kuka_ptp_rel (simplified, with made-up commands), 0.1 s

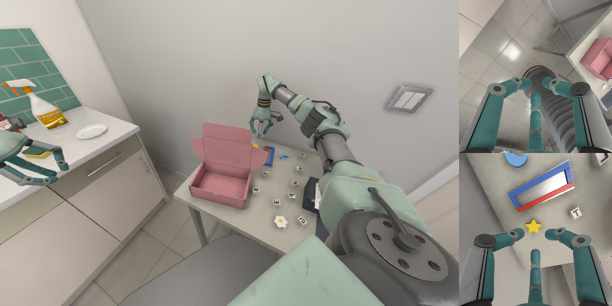R joints 83 52 -70 54 -144 122 62, 567 -516 969, 0 0 -100, 24 97 0, 39, tips 0 -30 146, 23 13 145, -23 13 145. L joints 104 39 -91 74 -102 109 -72, 580 213 1093, 0 -31 -95, 28 -91 29, 22, tips 0 23 146, 15 -8 145, -15 -8 145. Torso joints 369. Base. Camera 98 -46 1411, 63 -39 -67, -53 -85 0

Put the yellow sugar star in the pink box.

R: PTP_REL {A1 -0.27, A2 -0.84, A3 0.13, A4 -1.88, A5 0.10, A6 -0.90, A7 -0.53}
R: GRIP(47.8)
L: PTP_REL {A1 -0.24, A2 0.19, A3 -0.25, A4 -3.14, A5 0.59, A6 0.58, A7 -2.61}
L: GRIP(11.8)
L: SET_thumb({thumb_x 0.0, thumb_y 14.7, thumb_z 5.6})
L: SET_index({index_x 16.1, index_y -9.5, index_z 8.6})
L: SET_middle({middle_x -16.1, middle_y -9.5, middle_z 8.6})
